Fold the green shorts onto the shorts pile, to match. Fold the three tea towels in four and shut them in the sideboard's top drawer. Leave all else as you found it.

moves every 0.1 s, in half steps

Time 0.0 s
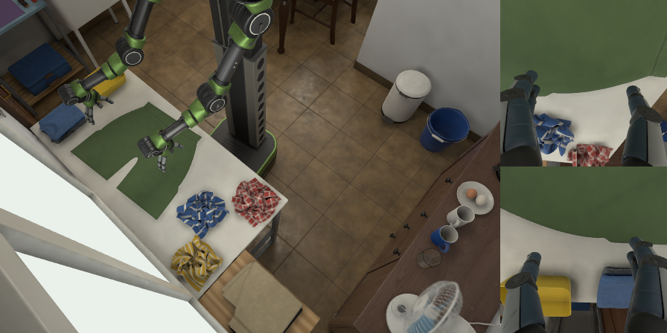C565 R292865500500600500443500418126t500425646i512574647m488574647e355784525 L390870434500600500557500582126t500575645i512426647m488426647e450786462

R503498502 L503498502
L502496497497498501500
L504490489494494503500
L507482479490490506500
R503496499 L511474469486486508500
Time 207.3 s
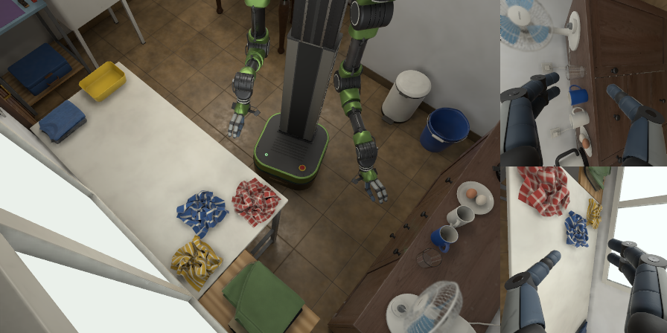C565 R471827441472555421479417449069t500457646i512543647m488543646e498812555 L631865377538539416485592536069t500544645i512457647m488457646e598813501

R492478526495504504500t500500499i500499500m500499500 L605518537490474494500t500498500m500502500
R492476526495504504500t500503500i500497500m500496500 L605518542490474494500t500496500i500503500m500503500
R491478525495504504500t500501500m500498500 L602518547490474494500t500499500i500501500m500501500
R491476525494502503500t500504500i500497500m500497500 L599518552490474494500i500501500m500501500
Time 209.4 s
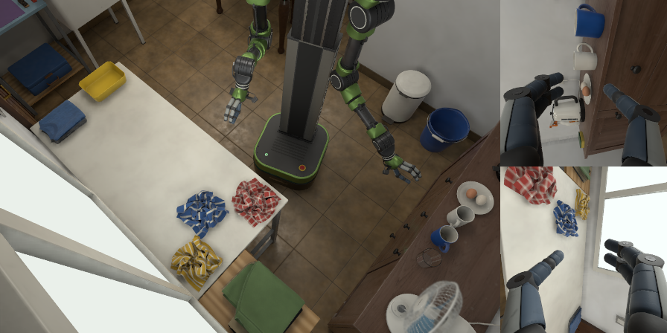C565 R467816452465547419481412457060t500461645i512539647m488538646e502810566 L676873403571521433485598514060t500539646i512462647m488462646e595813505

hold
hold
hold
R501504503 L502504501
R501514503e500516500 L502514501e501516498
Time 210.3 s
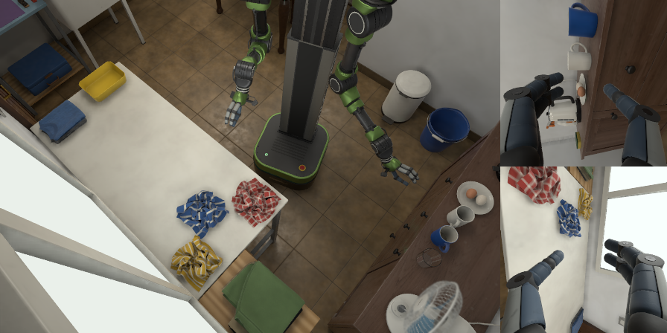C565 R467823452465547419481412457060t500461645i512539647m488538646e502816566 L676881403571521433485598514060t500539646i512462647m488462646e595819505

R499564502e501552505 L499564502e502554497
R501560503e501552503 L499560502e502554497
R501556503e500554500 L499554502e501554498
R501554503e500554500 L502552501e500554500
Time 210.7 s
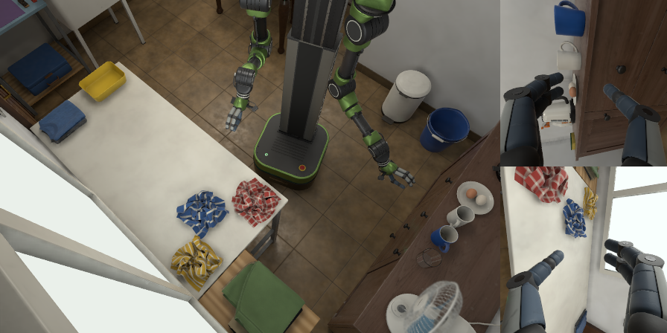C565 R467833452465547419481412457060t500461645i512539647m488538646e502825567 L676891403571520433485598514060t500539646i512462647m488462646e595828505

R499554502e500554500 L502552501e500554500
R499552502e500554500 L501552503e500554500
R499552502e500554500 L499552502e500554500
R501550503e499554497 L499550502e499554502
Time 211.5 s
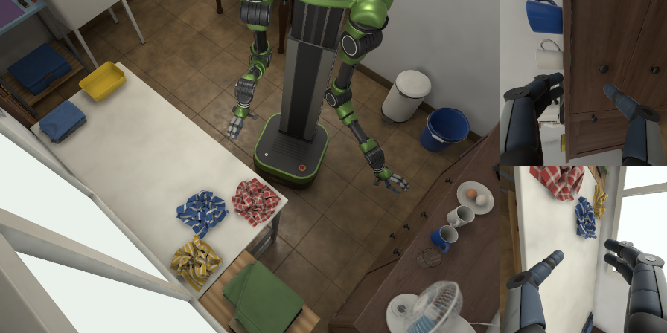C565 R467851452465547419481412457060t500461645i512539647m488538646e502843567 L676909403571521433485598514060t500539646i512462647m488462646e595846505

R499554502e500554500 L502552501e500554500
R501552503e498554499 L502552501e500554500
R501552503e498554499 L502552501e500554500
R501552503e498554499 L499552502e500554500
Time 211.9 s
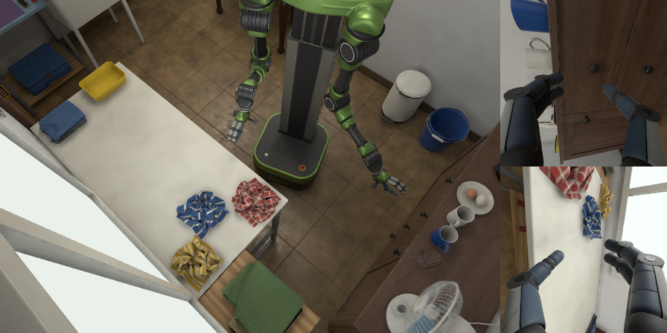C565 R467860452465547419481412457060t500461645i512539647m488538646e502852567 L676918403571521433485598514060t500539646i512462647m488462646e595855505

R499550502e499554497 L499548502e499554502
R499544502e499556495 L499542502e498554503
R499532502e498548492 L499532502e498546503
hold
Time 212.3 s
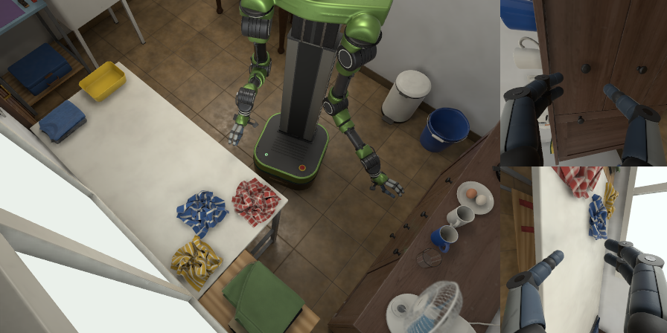C565 R467867453465547419481412457060t500461645i512539647m488538646e502861566 L676925403571521433485598514060t500539646i512462647m488462646e595864505

R500506500
hold
hold
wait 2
L506502497
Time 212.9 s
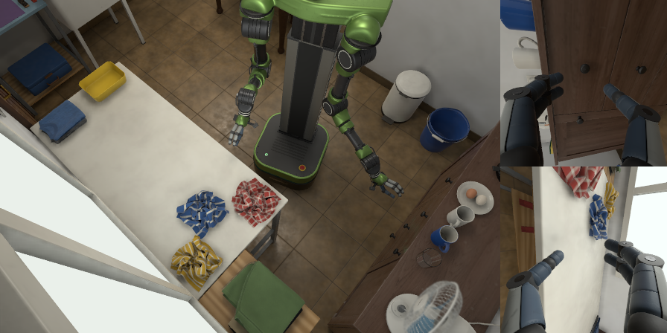C565 R467868452465547419481412457060t500461645i512539647m488538646e501863566 L676925403571521433485598514060t500539646i512462647m488462646e595865506

L513506494t500499500i500501500m500501500
L524508486498500499500
L533510482498500496500
L540512479t500496500i500503500m500503500
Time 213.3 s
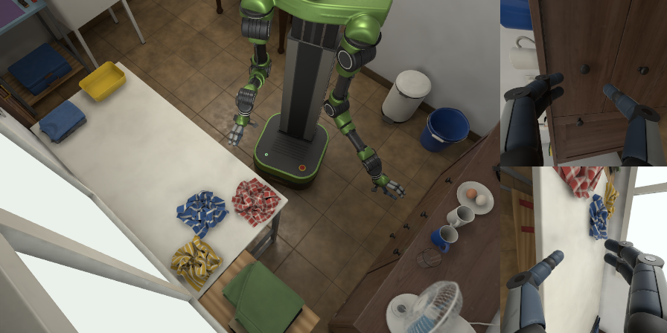C565 R467868452465547419481412457060t500461645i512539647m488538646e501863566 L679927401572520433486598513058t500538646i512463647m488463647e597865502

L543516477498500496500t500498500i500502500m500502500
L545516473t500496500i500504500m500503500
L545516473497500498500t500499500i500501500m500501500
L547514474497498498500i500501500m500501500
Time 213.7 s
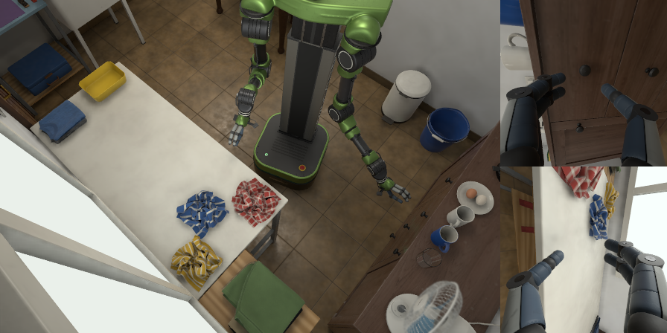C565 R467868452465547419481412457060t500461645i512539647m488538646e501863566 L686929397572517433488599512052t500535646i512466647m488465647e602865495

L544514475t500499500i500501500
L543514477498500496500m500501500
L540512479
L533510482m500502500
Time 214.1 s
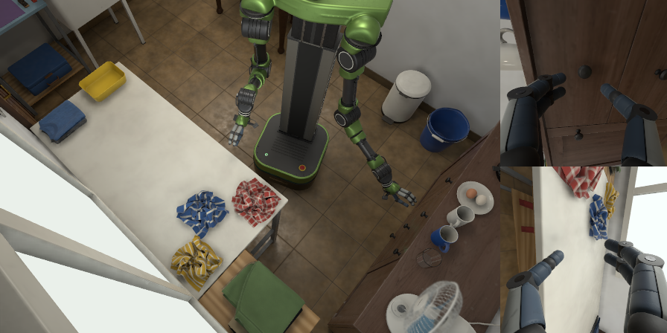C565 R467868452465547419481412457060t500461645i512539647m488538646e501863566 L694932393572515433489599510051t500534646i512466647m488466647e609863487

L524506486498500499500m500501500
L514504492
hold
hold
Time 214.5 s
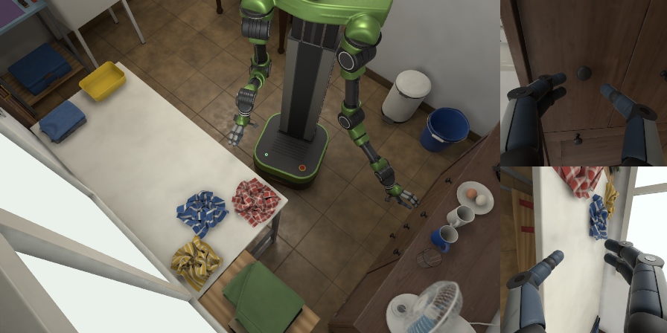C565 R467868452465547419481412457060t500461645i512539647m488538646e501863566 L697933390572514432490599510051t500534646i512466647m488467647e612862483

hold
hold
L510502494498500499500t500499500i500501500m500501500
L520504486498500496500
L528508479496500495500t500495499i500503499m500503499
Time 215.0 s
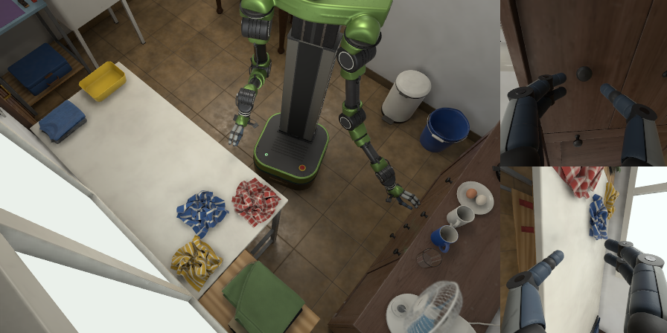C565 R467868452465547419481412457060t500461645i512539647m488538646e501863566 L699933389573513432491599509050t500534646i512467647m488467647e614862482

L529510477496500495500t500498500i500502500m500502500
L530510476496500495500t500497500i500503500m500503500
L528508479t500501500i500501500m500501500
L520504486497500498500
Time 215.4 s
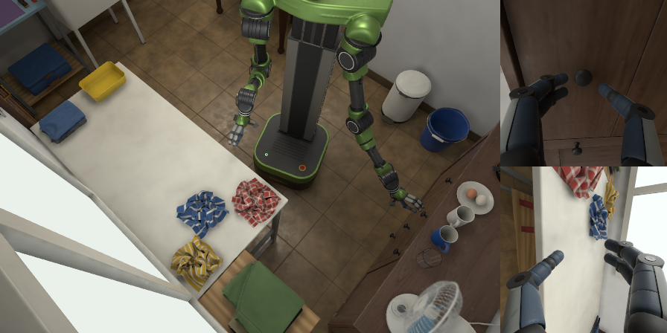C565 R467868452465547419481412457060t500461645i512539647m488538646e502863566 L704935385573509432494600507044t500531645i512469647m488470646e621858473

L508502493
hold
L500498500
hold
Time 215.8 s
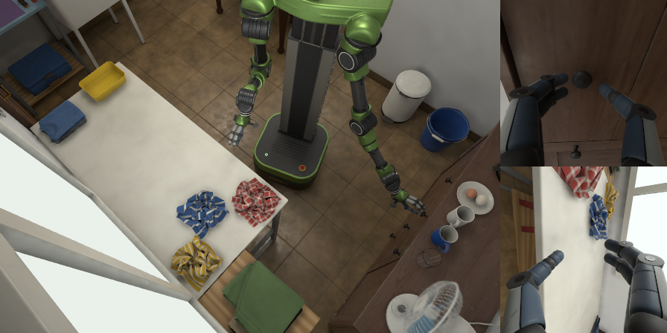C565 R467868452465547419481412457060t500461645i512539647m488538646e501863566 L705936384573509432494600506045t500532645i512470646m488470646e624856471

hold
hold
L502498501
L504498498
L507496495
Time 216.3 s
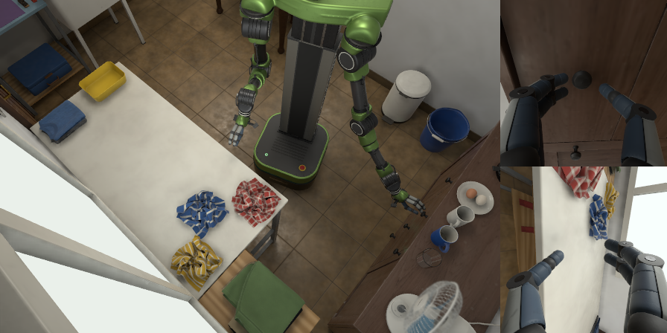C565 R467868452465547419481412457060t500461645i512539647m488538646e501863566 L705936384573509432494600506045t500532645i512470646m488470646e624856470

L509498492
L509498492
L510498490
L509498492
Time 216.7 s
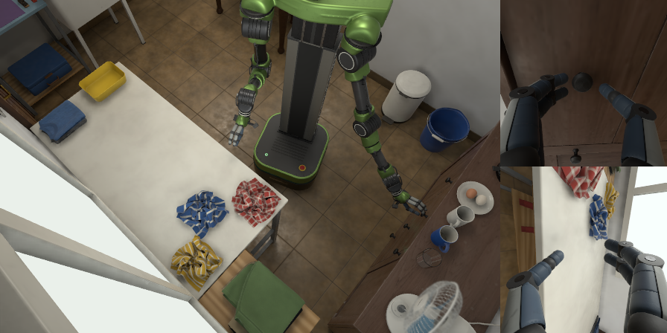C565 R467868452465547419482412457060t500461645i512539647m488538646e501863566 L707936382573509432494600506045t500532645i512470646m488470646e627853467

L510498490
L508498493
L508496493e526476471
L506498497
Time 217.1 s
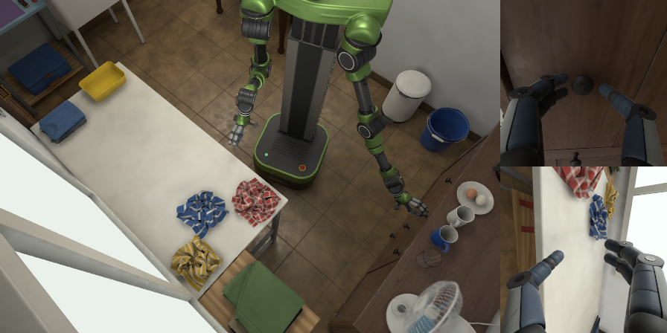C565 R467868452465547419482412457060t500461645i512539647m488538646e501863566 L709936381573509432494600506045t500532645i512470646m488470646e631850462

L504498498
hold
hold
hold
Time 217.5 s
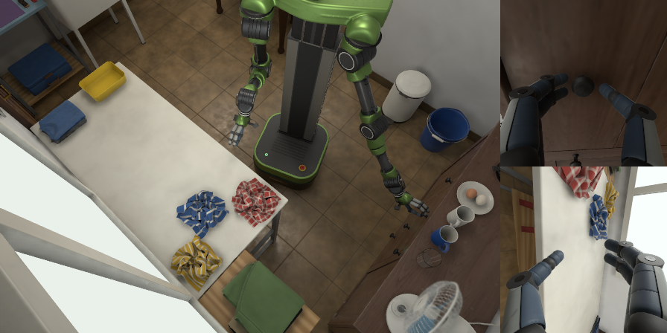C565 R467868452465547419481412457060t500461645i512539647m488538646e502863566 L709936380573509432494600506045t500532645i512470646m488470646e633848460

hold
Lt500495500i500505500m500504500
hold
Lt500495500m500504500
Lt500495500i500505500m500504500
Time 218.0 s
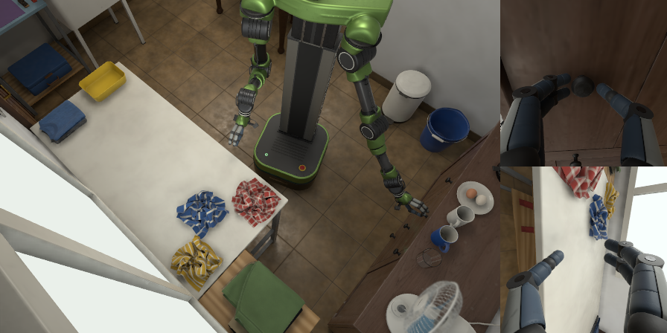C565 R467868452465547419482412457060t500461645i512539647m488538646e502863566 L709936380573509432494600506037t500528645i512474646m488473646e633848460

Lt500495500i500504500m500504500
Lt500495500i500504500m500504500
Lt500495500i500504500m500504500
Lt500501500i500500501m500504500
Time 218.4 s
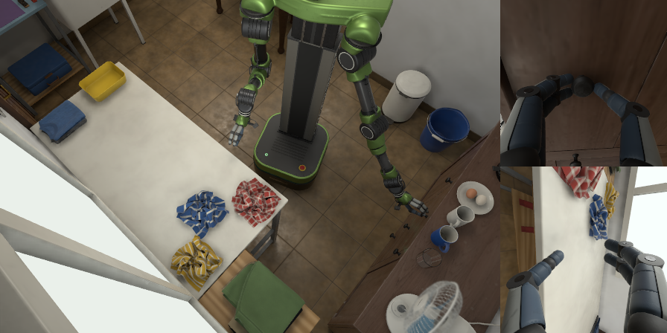C565 R467868452465547419481412457060t500461645i512539647m488538646e502863566 L709936380573509432494600506029t500523646i512477647m488477646e633848460

Lm500504500
Lt500495499i500504499m500502500
Lt500485495i500511496m500509497
Lt500482493i500513495m500511496
Lt500482493i500514495m500513495
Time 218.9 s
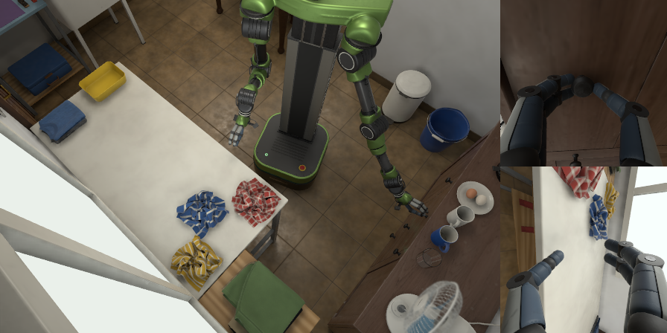C565 R467868452465547419482412457060t500461645i512539647m488538646e501863566 L709936380573509432494600506025t500522645i512479646m488480646e633848460

Lt500481493m500513496
Li500515496
Lt500480492i500516495m500515495
Lt500477490i500518494m500517494
hold
Lt500475489i500520493m500518493
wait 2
Lt500474488
L495498504
L493498508
L490498510
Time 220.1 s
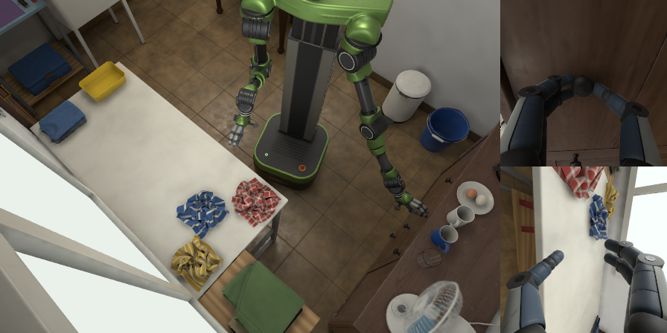C565 R467868452465547419482412457060t500461645i512539647m488538646e502863566 L709936380573508432494600506025t500521645i512479646m488480646e632849461

L485496514
Re498502499 L482496520e463536541
L478498522
L474500525
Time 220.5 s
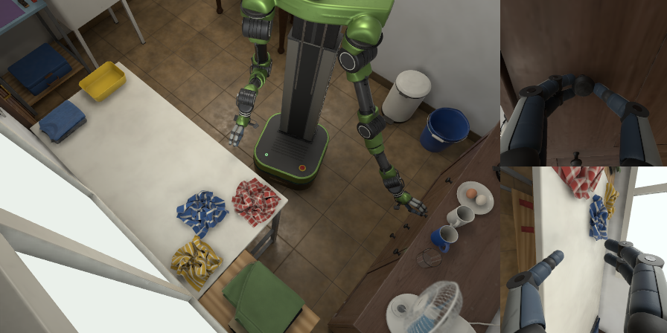C565 R467868452465547419482412457060t500461645i512539647m488538646e502862566 L708936381573508432495600506025t500522645i512480647m488481646e629852465

L471498527
L472498525
L478500522t500481491
L482506520t500493498i500513495m500510497
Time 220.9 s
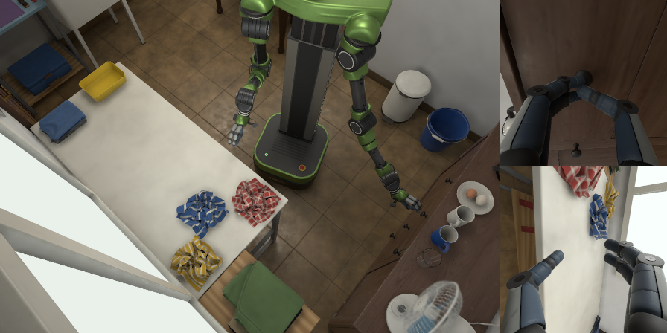C565 R467868453465547419481412457060t500461645i512539647m488538646e502862566 L704936385573509432494600506000t500499635i512494642m488493641e623857472

L486500513t500495500m500508498
L504500498t500494499m500508498
Lt500493498i500509497m500509497
Lt500492497i500510496m500510496
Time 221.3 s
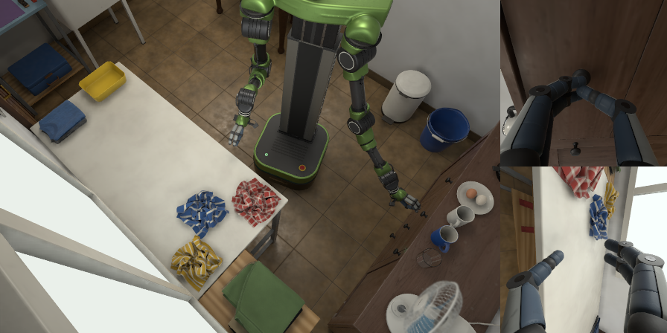C565 R467868452465547419482412457060t500461645i512539647m488538646e501863566 L704936385573508432494600506000t500499637i512495642m488495642e622857472

Lt500492497i500511496m500510496
L499498502t500491496i500511495m500511495
Lt500510508i500497504m500497504
Lt500509507i500498504
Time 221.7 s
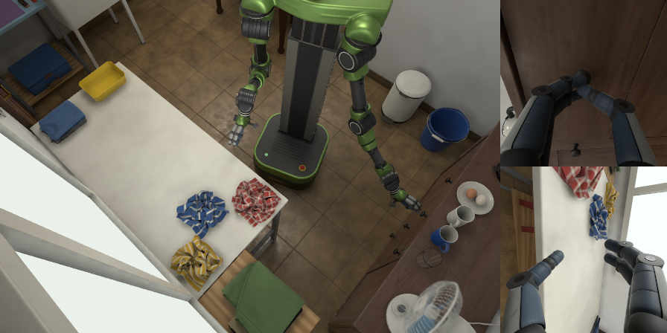C565 R467868452465547419481412457060t500461645i512539647m488538646e502863566 L704936385573509432494600506000t500501641i512494645m488494645e623857472

Lt500515506i500491503m500492503
L497498505t500513503i500492501m500492501
L493498508t500505501i500497500m500498500
L489498512498500499500t500506500i500494499m500495500
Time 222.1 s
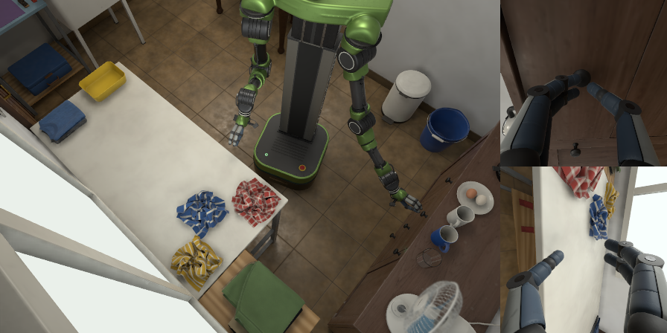C565 R467868452465547419482412457060t500461645i512539647m488538646e502863566 L703936386573509432494600506009t500514646i512488647m488488647e622857472

L485498514t500502500i500498499m500498500
L483496518497500498500t500507500i500493500m500493500
L479498520498500496500t500502500i500497500m500497500
L478498522498500496500t500507500i500493500m500493500
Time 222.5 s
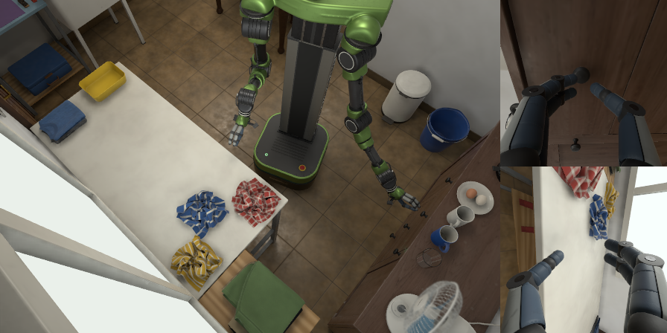C565 R467868452465547419481412457060t500461645i512539647m488538646e502863566 L701936388573507432495600505019t500519646i512483647m488482647e619859476

L478498522498500496500t500502500i500498500m500498500
L478498522497500498500t500507500i500493500m500493500
L478496522497500498500t500502500i500498500m500498500
L477498524497500498500t500508500i500492500m500492500
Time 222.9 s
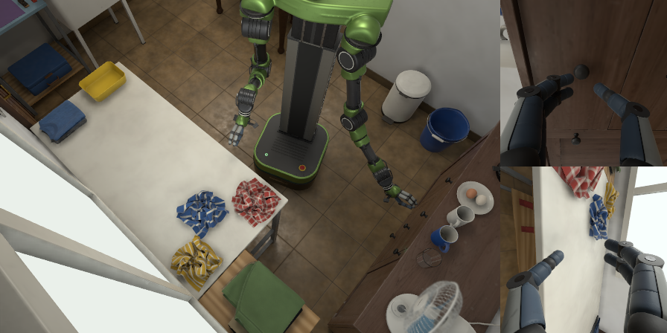C565 R467868452465547419481412457060t500461645i512539647m488538646e502863566 L697936392573505432496600503030t500524646i512477647m488477647e615861480

L477498524498500496500t500502500i500498500m500498500
L478498522498500496500t500507500i500492500m500493500
L480498519498500496500t500502500i500498500m500498500
L484496516t500506500i500494500m500494500
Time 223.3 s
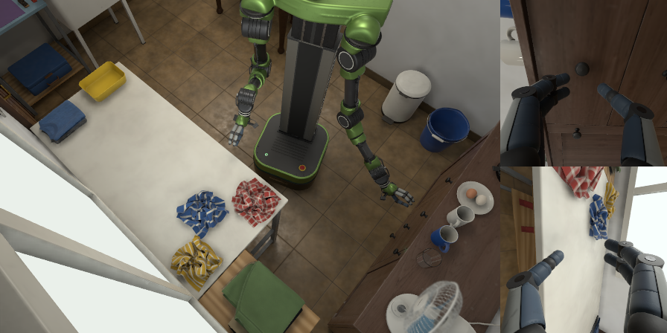C565 R467868452465547419481412457060t500461645i512539647m488538646e502863566 L693936395573503432498600502041t500530646i512472647m488472647e611863485

L488498514
L492498509498500499500t500503500
hold
hold
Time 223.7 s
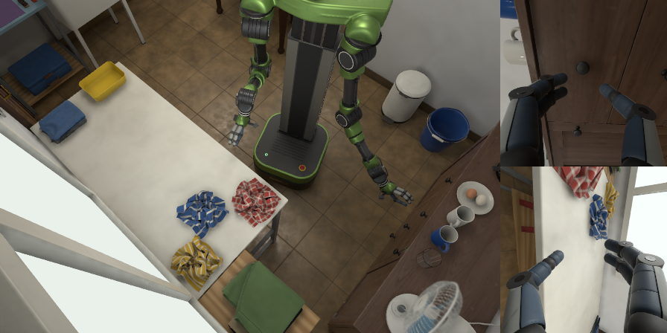C565 R467868452465547419481412457060t500461645i512539647m488538646e502863566 L692936396573502432499600501048t500533646i512468647m488468647e610863486

hold
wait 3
L498498503
hold
hold
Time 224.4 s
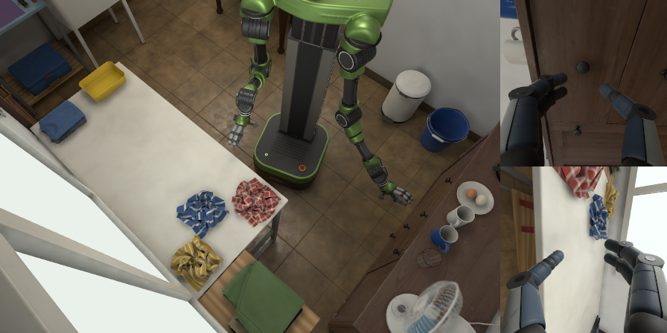C565 R467868452465547419481412457060t500461645i512539647m488538646e502863566 L692936396573502432499600501048t500533646i512468647m488468647e609863487

hold
hold
B502507500
B507520500
B512533500
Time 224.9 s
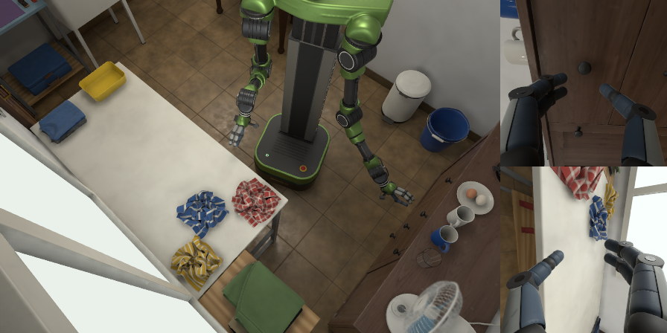C565 R469868451465547419481412457060t500461645i512539647m488538646e504863564 L694935395573501432499600501048t500533646i512468647m488468647e612863484

B514539500
B513536501
B508523501
R492500509
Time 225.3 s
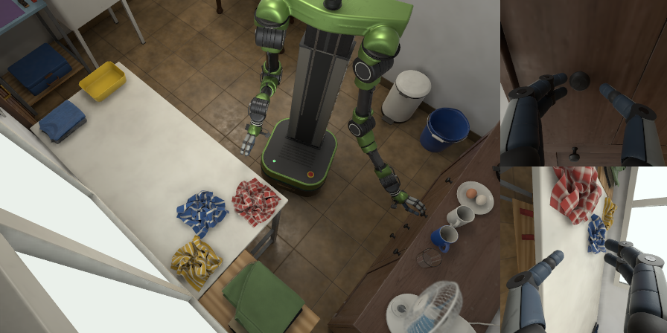C565 R483868438465547419482412456060t500461645i512539647m488538646e515863553 L707938383573503432498600502048t500533646i512468647m488468647e623863474

hold
hold
hold
hold
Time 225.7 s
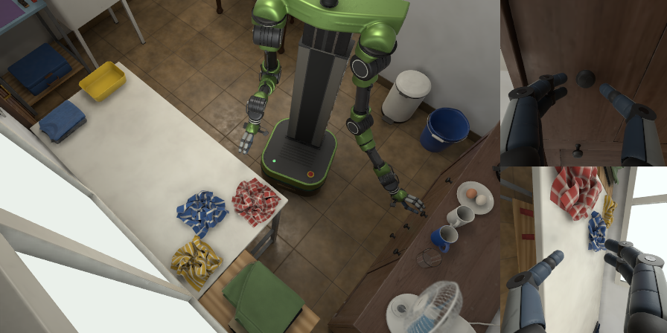C565 R479868441465547419481412457060t500461645i512539647m488538646e515862554 L705935385573501432499600501048t500533646i512468647m488468647e623863475

hold
hold
hold
hold
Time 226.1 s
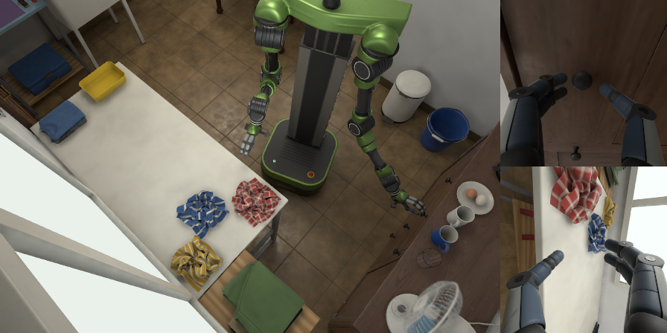C565 R481868439465547419482412457060t500461645i512539647m488538646e515862553 L706936384573502432499600501048t500533646i512468647m488468647e623863474

hold
hold
hold
hold
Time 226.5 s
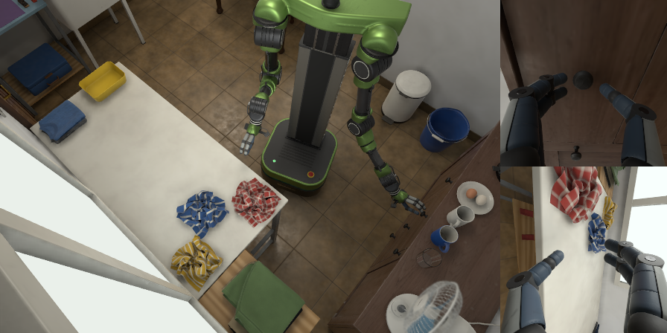C565 R481868440465547419482412457060t500461645i512539647m488538646e515862553 L706936384573502432499600501048t500533646i512468647m488468647e623863474

L504498498
L505498496
L506498494
L506498494
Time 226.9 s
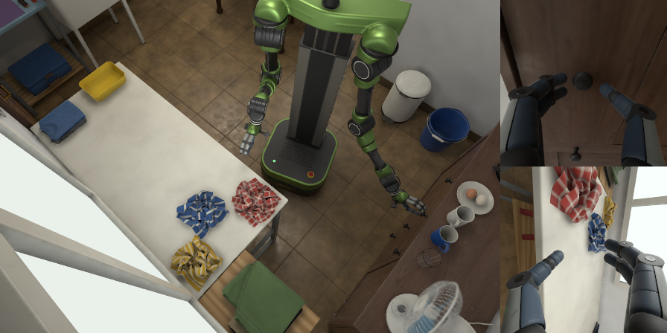C565 R481868440465547419482412457060t500461645i512539647m488538646e515862553 L706936383573502432499600501048t500533646i512468647m488468647e624863473

L507498492
L507498492
L507500492
L506500494
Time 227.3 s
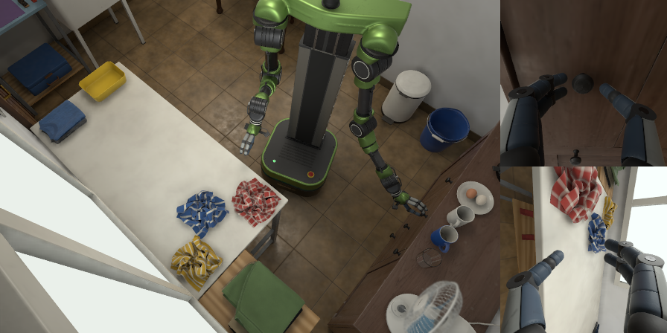C565 R481868440465547419482412457060t500461645i512539647m488538646e515862553 L708936382573502432499600501048t500533646i512468647m488468647e625862471

L507498495
L507498495
L507498495
L506498494
